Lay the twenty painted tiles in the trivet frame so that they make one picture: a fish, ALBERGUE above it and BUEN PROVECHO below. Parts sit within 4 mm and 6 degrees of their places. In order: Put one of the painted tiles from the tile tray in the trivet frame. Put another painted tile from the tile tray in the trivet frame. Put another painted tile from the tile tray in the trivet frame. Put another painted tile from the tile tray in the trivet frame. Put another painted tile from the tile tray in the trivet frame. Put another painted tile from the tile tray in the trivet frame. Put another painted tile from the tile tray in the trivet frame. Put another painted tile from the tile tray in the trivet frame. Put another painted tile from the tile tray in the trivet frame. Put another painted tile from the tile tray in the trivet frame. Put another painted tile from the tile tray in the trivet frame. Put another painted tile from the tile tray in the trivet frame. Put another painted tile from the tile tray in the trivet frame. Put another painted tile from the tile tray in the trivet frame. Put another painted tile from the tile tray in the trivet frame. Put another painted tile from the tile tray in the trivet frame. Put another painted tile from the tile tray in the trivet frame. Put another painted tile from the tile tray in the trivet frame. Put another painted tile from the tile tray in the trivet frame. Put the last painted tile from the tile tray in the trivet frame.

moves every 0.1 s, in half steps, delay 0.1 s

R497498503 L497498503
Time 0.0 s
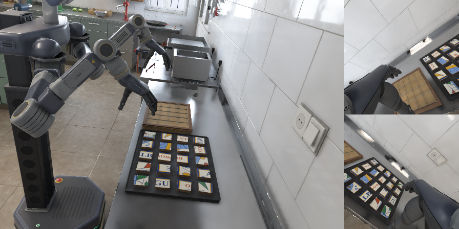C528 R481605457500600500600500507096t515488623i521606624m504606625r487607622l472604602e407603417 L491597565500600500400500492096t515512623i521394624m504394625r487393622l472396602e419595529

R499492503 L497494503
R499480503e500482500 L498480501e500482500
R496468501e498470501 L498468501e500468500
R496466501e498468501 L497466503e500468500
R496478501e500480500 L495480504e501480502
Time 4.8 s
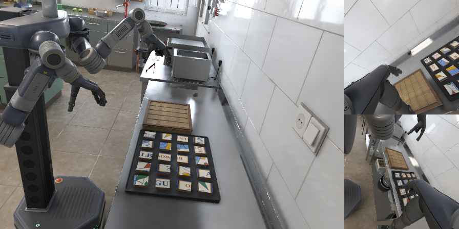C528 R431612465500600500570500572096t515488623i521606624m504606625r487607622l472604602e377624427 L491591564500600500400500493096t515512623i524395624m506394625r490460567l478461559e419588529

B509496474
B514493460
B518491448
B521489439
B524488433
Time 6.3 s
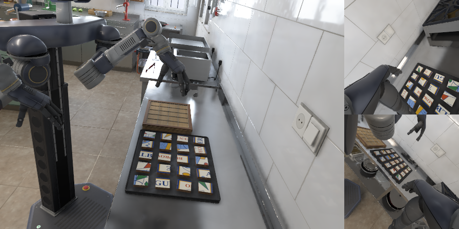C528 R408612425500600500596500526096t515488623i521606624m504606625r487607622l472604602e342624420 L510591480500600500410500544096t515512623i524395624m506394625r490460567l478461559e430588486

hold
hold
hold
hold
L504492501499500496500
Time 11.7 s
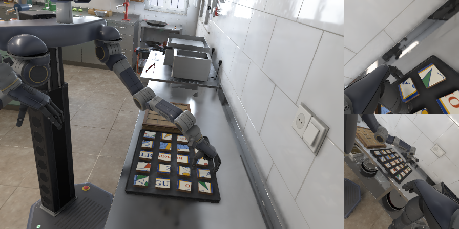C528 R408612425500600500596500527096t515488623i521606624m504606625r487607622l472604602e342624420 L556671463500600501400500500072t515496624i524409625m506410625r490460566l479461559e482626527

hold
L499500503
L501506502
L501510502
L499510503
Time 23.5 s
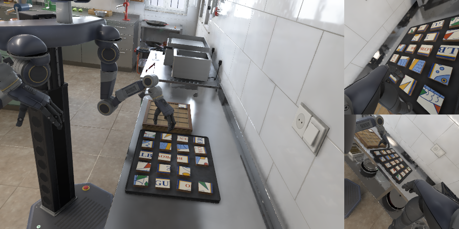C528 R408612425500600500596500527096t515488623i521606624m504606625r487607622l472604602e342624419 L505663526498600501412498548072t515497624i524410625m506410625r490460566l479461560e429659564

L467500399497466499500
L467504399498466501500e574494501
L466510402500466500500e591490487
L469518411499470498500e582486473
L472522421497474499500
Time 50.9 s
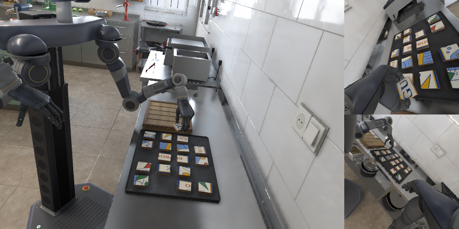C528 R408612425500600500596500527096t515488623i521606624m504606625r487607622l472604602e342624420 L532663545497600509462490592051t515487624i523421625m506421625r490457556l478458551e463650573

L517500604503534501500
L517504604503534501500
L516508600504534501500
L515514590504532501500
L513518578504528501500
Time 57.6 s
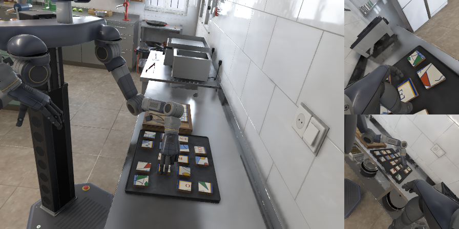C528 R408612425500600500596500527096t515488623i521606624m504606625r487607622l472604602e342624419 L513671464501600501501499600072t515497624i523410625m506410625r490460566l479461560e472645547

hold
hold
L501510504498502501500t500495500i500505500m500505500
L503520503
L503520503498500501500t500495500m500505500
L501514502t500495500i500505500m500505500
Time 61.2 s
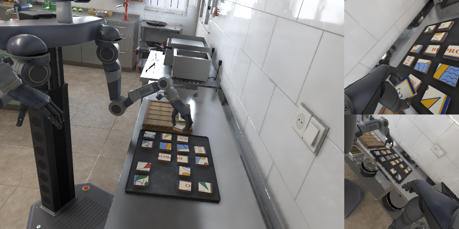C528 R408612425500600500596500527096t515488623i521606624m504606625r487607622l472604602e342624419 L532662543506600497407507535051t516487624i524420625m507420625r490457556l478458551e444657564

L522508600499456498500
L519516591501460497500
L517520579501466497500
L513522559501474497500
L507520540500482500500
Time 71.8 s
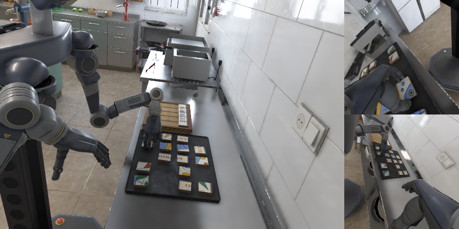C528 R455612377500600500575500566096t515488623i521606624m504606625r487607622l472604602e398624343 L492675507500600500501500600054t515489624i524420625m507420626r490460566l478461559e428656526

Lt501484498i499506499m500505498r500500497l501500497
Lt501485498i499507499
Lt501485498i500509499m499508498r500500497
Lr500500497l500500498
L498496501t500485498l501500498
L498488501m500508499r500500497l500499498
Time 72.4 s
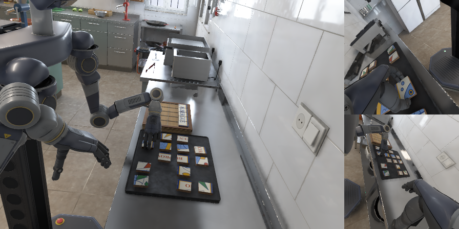C528 R455612377500600500575500566096t515488623i521606624m504606625r487607622l472604602e398624343 L492675507500600500501500600051t515487624i524420625m506420625r490460561l479461555e428656526

L499478503l500499498
L502464512500494500500r500499497l500500498
L507456527497490499500l500499498e514490529
L510458549497482499500e511486541
L514466569498474501500r499499498l500499499e507484542
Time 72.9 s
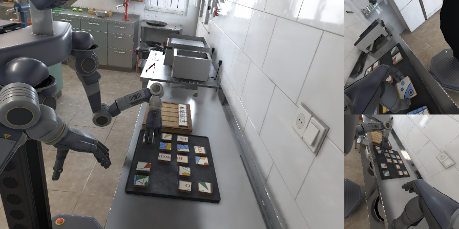C528 R455612377500600500575500566096t515488623i521606624m504606625r487607622l472604602e398624343 L493667511500600499495501600051t515487624i524421625m506420625r490459558l479459552e431654531

L519474584498468501500e500482551
L524482593496466499500e491478562
L523492596496464499500r500498499l500499499e481474565
L523496598497464499500e477472560
L521498598497464497500e485476545
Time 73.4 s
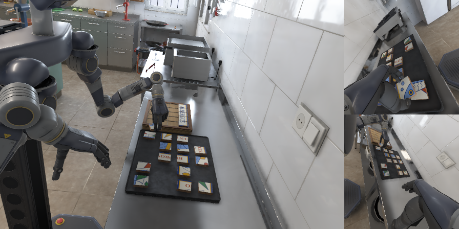C528 R455612377500600500575500566096t515488623i521606624m504606625r487607622l472604602e398624343 L500662537501600496462504592051t515487624i524421625m506420625r490457556l478458551e429647547

L523500598497464497500e493482530
L523500596497462499500e499484523
L523498596499462498500
L523498596499464496500
L523498596499464496500
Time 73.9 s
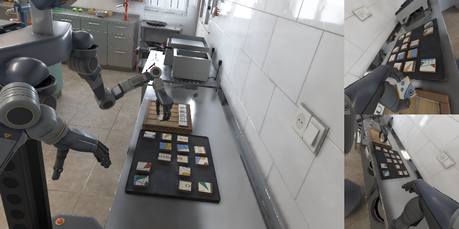C528 R455612377500600500575500566096t515488623i521606624m504606625r487607622l472604602e398624343 L507662564505600494432508573051t515487624i524421625m506420625r490457556l478458551e429642554

L523498596499464496500
L523498596499464496500
L523498596499462496500
L522498594499462496500
L522498594501464497500
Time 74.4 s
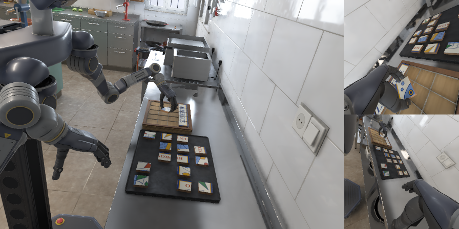C528 R455612377500600500575500566096t515488623i521606624m504606625r487607622l472604602e398624343 L513662588509599494413511548051t515487624i524421625m506420625r490457556l478458551e432636561

L524498593501464497500
L524502593501464496500
L524508593501464496500
L521512584501466496500
L517516572501470497500
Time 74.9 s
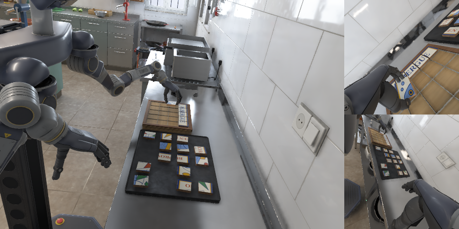C528 R455612377500600500575500566096t515488623i521606624m504606625r487607622l472604602e398624343 L521664616514599497402514514051t515487624i524421625m506420625r490457556l478458551e439626567

L513518553501478497500
L509516535501486497500
L506512517502492499500
L501504508
L499502503
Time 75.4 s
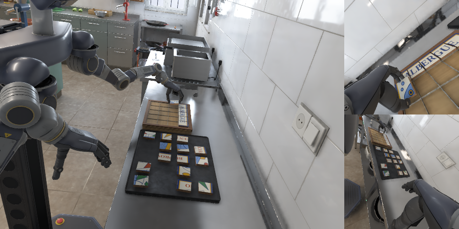C528 R455612377500600500575500566096t515488623i521606624m504606625r487607622l472604602e398624343 L523668625515599499401515501051t515487624i524421625m506420625r490457556l478458551e443621568

hold
hold
hold
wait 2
L497496497
Lt502485498i499508499
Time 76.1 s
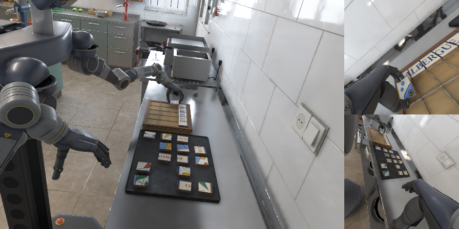C528 R455612377500600500575500566096t515488623i521606624m504606625r487607622l472604602e398624343 L523668625515599500401515501051t515487624i524421625m506420625r490457556l478458551e443621568

hold
hold
hold
hold
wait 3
L495498497501500497500
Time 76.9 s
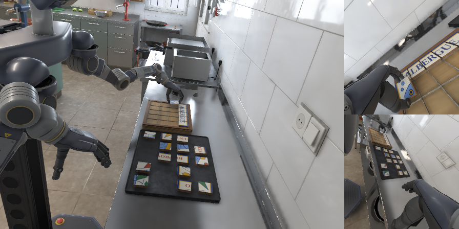C528 R455612377500600500575500566096t515488623i521606624m504606625r487607622l472604602e398624343 L523668625515599500401515501051t515487624i524421625m506421625r490457556l478458551e443621568

L493498498
L493504498
L497508499
L497514499
L500514500
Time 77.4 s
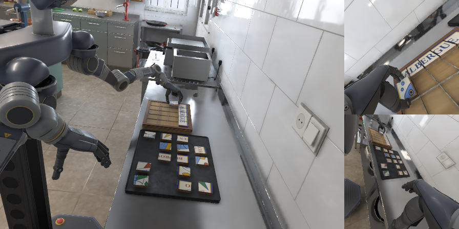C528 R455612377500600500575500566096t515488623i521606624m504606625r487607622l472604602e398624343 L522670625516599500401516502051t515487624i524421625m506421625r490457556l478458551e442623568

L497510499t500485498
L497504499
hold
L497500499
hold
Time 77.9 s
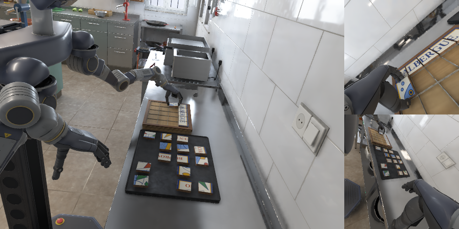C528 R455612377500600500575500566096t515488623i521606624m504606625r487607622l472604602e398624343 L522672625516599500401516501051t515487624i524421625m506421625r490457556l478458551e442623568

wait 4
L497500499
hold
hold
Lt500492499i500504499m500504499
L498498501t501500500i500501500m500501500
Lt500501500i500498500m500498500
L497496499t500502500i500497500m500497500
L499490498t500503500i500496500m500495500
L499484496t500507500i500492500m500491500r500501502l500501501
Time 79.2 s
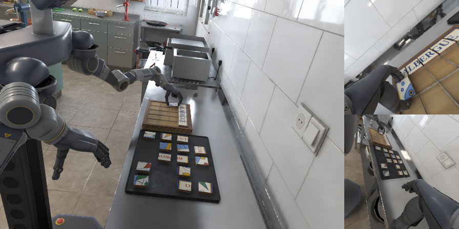C528 R455612377500600500575500566096t515488623i521606624m504606625r487607622l472604602e398624343 L522672625516599500401516501056t515489624i524418625m506418625r490457556l478458551e442623568

L499474485503506501500t500508500i500492500m500491500r500503503l501503503
L501470470501512502500t500505500m500494500r500501505l501502506
L504470448501518502500m500498500r500501503l500501504
L507474426499526503500r500499505l500500502e489520491
L510482408499532503500r500501505l500500502
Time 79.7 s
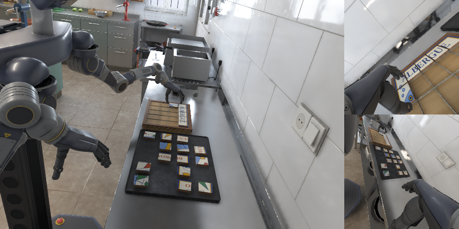C528 R455612377500600500575500566096t515488623i521606624m504606625r487607622l472604602e398624343 L523666616514599499402514512072t515496624i524410625m507409625r490459561l478460556e440627566

L509488398499536504500r500501505
L510494394501540504500
L511496393501540504500l500500502
L511498393499538504500
L511500393499538504500
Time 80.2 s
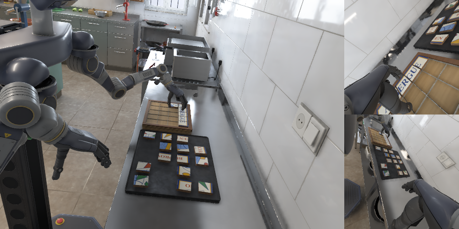C528 R455612377500600500575500566096t515488623i521606624m504606625r487607622l472604602e398624343 L526664588510599496411510545072t515497624i524410625m507409625r490460566l478460558e441633560

L510500394501538504500l501500501e511508484
L510500394503538503500e514506485
L510498394501538504500l501501501e520506483
L510498394501538504500e525504481
L512498395503538501500e527500481
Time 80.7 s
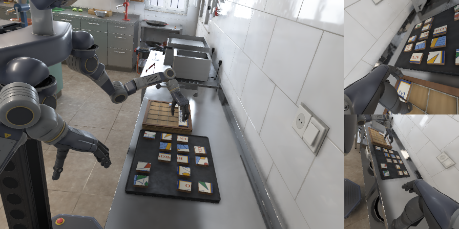C528 R455612377500600500575500566096t515488623i521606624m504606625r487607622l472604602e398624343 L529664559504600496433506574072t515497624i524410625m507409625r490460566l479461560e445635555

L511500393503538501500e530498482
L510500394503538503500
L510500394503538503500
L510504394503538501500
L508510396503538501500
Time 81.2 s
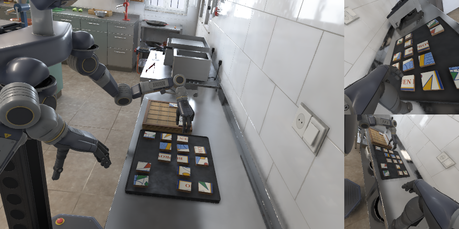C528 R455612377500600500575500566096t515488623i521606624m504606625r487607622l472604602e398624343 L532664530501600498464502593072t515497624i524410625m507409625r490460566l479461560e454634549

L509516406503534501500
L507522420502530499500
L504524440500522500500
L502524461500514500500
L501516479500508500500
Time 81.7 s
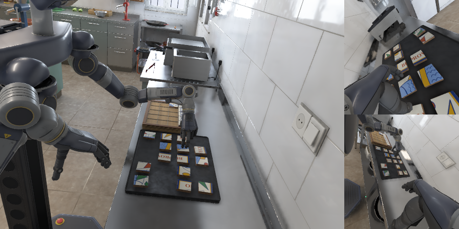C528 R455612377500600500575500566096t515488623i521606624m504606625r487607622l472604602e398624343 L534670508499600501492499600072t515497624i524410625m507409625r490460566l479461560e462633541

L499508492
hold
L498502501
L498500501
hold
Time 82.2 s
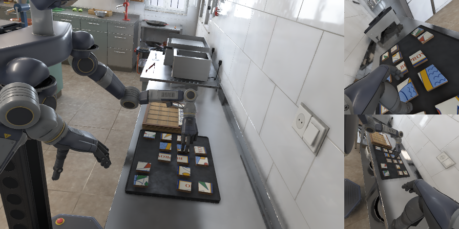C528 R455612377500600500575500566096t515488623i521606624m504606625r487607622l472604602e398624343 L535672506499600500493499600072t515497624i524410625m507409625r490460566l479461560e462633541

hold
hold
hold
L499498503
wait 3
L498508501499500498500t500494500i500506500m500505500
L498516501
L499516503i500506500m500505500
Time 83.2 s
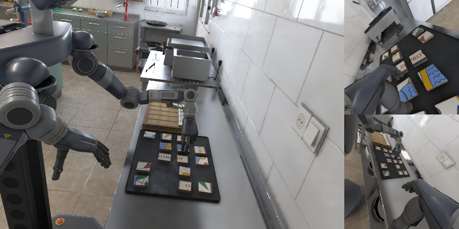C528 R455612377500600500575500566096t515488623i521606624m504606625r487607622l472604602e398624343 L535673506500600500493500600064t515493624i524414625m507413625r490460566l479461560e462634541

L498512501t500495500i500506500m500505500
L498506501t500495500i500505500m500505500
L498502501i500505500m500505500
Lt500496500i500505500m500505500
Lt500501500i500500501m500505500
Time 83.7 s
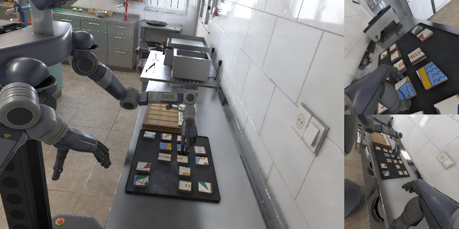C528 R455612377500600500575500566096t515488623i521606624m504606625r487607622l472604602e398624343 L535675506500600500493500600053t515488624i524420625m506420626r490460566l479461560e462634540

Lt500497500i500501500m500501500
Lt501491500i499503500m500502499r500500498l500499498
Lt501484498i499507499m500505498r500500497l501500497
Lt501484498m500506498
Li500509499m500508499r500500497l501500497
Lr500500497
L498496501l500500497
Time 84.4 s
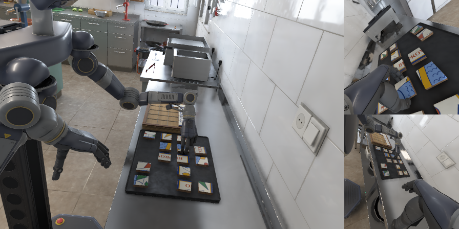C528 R455612377500600500575500566096t515488623i521606624m504606625r487607622l472604602e398624343 L535675507500600500493500600051t515487624i524421625m507420625r490460562l479461556e462634540

L498488501t500485498r500500497l500500498
L499476503
L496464514499496498500i499508499r500499497l500499498e499492515
L494456527499490498500e493492523
L492458547498482501500
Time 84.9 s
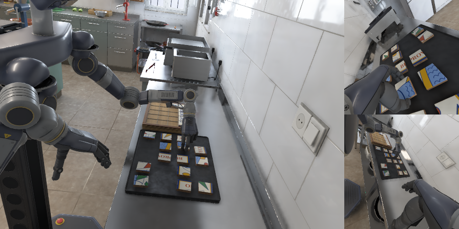C528 R455612377500600500575500566096t515488623i521606624m504606625r487607622l472604602e398624343 L535670508501600500491500600051t515487624i524421625m507420626r490460559l479460553e461633543

L491464564496474501500t501485498r499499498l500499499
L488474580496466499500
L487482590496462499500
L487490595496462499500r500498499l500499499
L488496592497462497500
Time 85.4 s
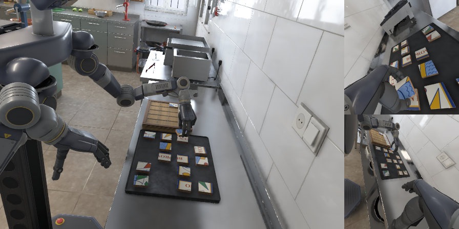C528 R455612377500600500575500566096t515488623i521606624m504606625r487607622l472604602e398624343 L532662531501600496459504591051t515487624i524421625m507420626r490459556l478459552e452635550

L488498592497462497500
L486500593497462499500
L486500593497462499500e468502519
L486500593497462499500e470500518
L488498592499462496500e475502514
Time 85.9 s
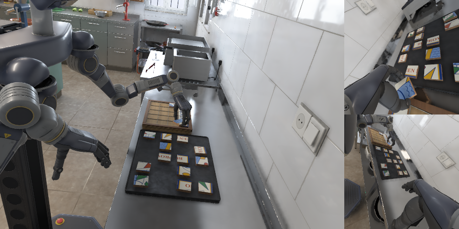C528 R455612377500600500575500566096t515488623i521606624m504606625r487607622l472604602e398624343 L529662554505600494432507573051t515487624i524421625m507420626r490457556l478458551e443637554

L488498592499462496500e477502512
L486498593499462496500
L486498593499460496500
L487498590499460496500
L487498590499462496500
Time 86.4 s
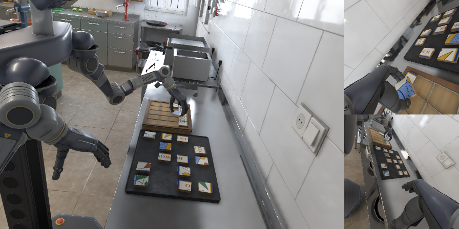C528 R455612377500600500575500566096t515488623i521606624m504606625r487607622l472604602e398624343 L526662582510599495409512540051t515487624i524421625m507420626r490457556l478458551e438637557

L485502591499462496500
L487508588499462496500
L489514582501466496500
L489516571501470497500
L491518551501478497500
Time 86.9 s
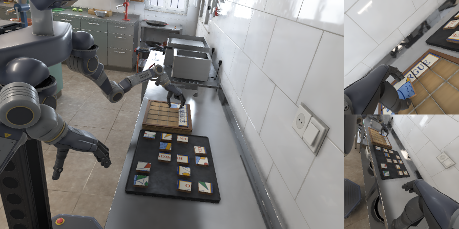C528 R455612377500600500575500566096t515488623i521606624m504606625r487607622l472604602e398624343 L524665603515599498402515511051t515487624i524421625m507420626r490457556l478458551e437635560

L494516533501486497500
L495512518502492499500t502485498m499508498
L496504508500496500500
L498500501500498500500
hold
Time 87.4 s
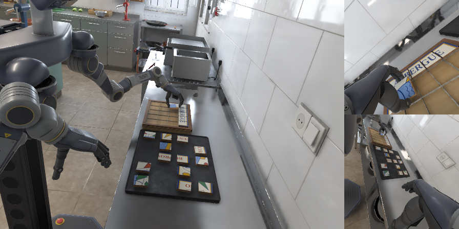C528 R455612377500600500575500566096t515488623i521606624m504606625r487607622l472604602e398624343 L523668610515599499401515500051t516487624i524421625m506421625r490457556l478458551e437635560

hold
hold
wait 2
L499498496
hold
L497498499
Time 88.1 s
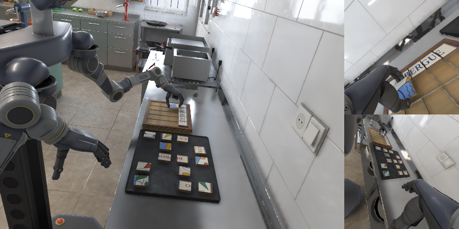C528 R455612377500600500575500566096t515488623i521606624m504606625r487607622l472604602e398624343 L523668610515599500401515500051t516487624i524421625m506421625r490457556l478458551e437635560

hold
hold
L494498500500502500500e493498504
L491498499502504499500t500485498m500507498e491498505
L494504500
L497510499
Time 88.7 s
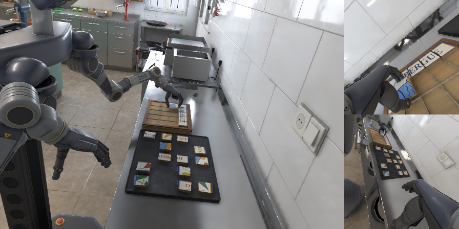C528 R455612377500600500575500566096t515488623i521606624m504606625r487607622l472604602e398624343 L522669610515599500401515502051t515487624i524421625m506421625r490457556l478458551e435635560

L499514498
L499512498
L497510499
hold
L497502499
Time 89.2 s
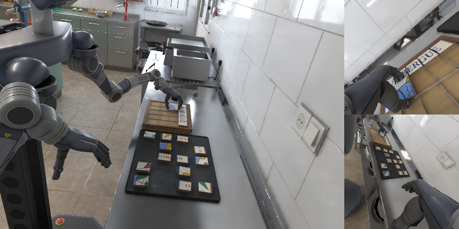C528 R455612377500600500575500566096t515488623i521606624m504606625r487607622l472604602e398624343 L522672610516599500401516502051t515487624i524421625m506421625r490457556l478458551e435636559

hold
hold
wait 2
Lt500492500i500504500m500503500
L498498501t501500500i500501500m500501500
Lt500501500i500498500m500499500
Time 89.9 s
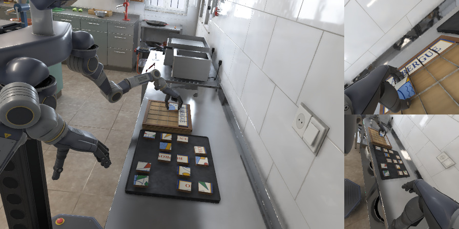C528 R455612377500600500575500566096t515488623i521606624m504606625r487607622l472604602e398624343 L522672610516599500401516502053t516489624i524420626m506420625r490457556l478458551e435636559

L498496501t500502500i500497500m500497500
L497490499t500503500i500496500m500496500
L497482497t500508500i500492500m500491500r500501502l500501501
L498474486i500492500m500492500r500503503l500500503
L497470472501500502500r500502506l500501503
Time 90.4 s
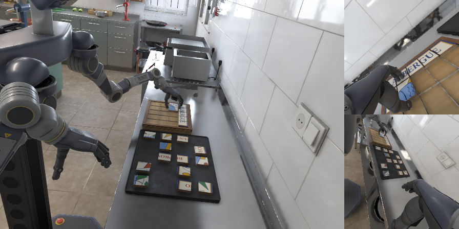C528 R455612377500600500575500566096t515488623i521606624m504606625r487607622l472604602e398624343 L522669609516599500401516502068t516495624i524412626m507412625r490459558l478459552e435636559

L496472449r500501504l501502506
L494474428499500503500t499500500
L492482412499500504500r500500502l500500503
L491488402499498504500r500500502l500500502
L492492397499498504500r500500502
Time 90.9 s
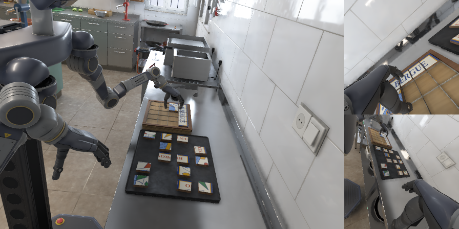C528 R455612377500600500575500566096t515488623i521606624m504606625r487607622l472604602e398624343 L520663589513599501401513501072t515497624i524410626m507410625r490460563l478460558e431645550

L491496396499500504500r500500502e483530459
L492498397499502504500r500500502
L490500398499500504500r500500502l501500501
L492500397498500507500
L492500397
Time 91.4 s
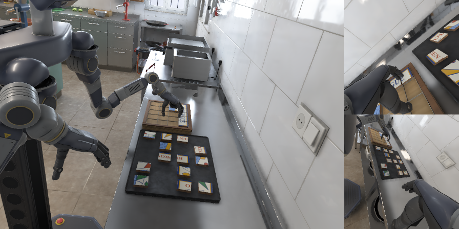C528 R455612377500600500575500566096t515488623i521606624m504606625r487607622l472604602e398624343 L518663558507600500400507501072t515497624i524410626m507410625r490460566l479461560e426652538

L492498397499500504500
L490498398499500504500
L491500400499500504500
L491500400499500504500
L492504397500500506500
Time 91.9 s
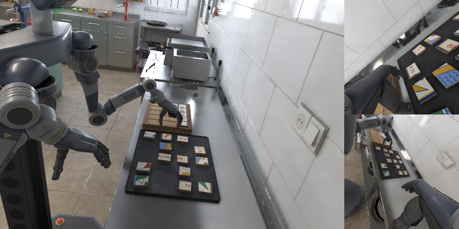C528 R455612377500600500575500566096t515488623i521606624m504606625r487607622l472604602e398624343 L516663533504600500400504501072t515497624i524410626m507410625r490460566l479461560e424656528

L492510399e496504482
L492518410499500504500e493502484
L492522423e494504481
L494524443499500503500e493504484
L496524461499500503500
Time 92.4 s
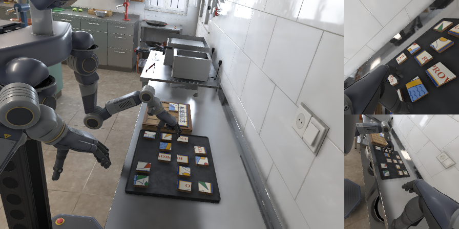C528 R455612377500600500575500566096t515488623i521606624m504606625r487607622l472604602e398624343 L514668510500600500400500500072t515497624i524410626m507410625r490460566l479461560e423657522

L498516480
L498510492
L497504499
hold
hold
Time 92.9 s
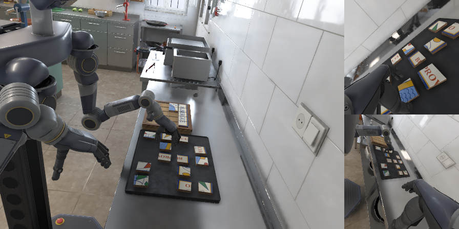C528 R455612377500600500575500566096t515488623i521606624m504606625r487607622l472604602e398624343 L514671507499600500400499500072t515497624i524410626m507410625r490460566l479461560e422657521

hold
hold
L499500504
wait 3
L496510501t500495500i500504500m500505500
L496520499
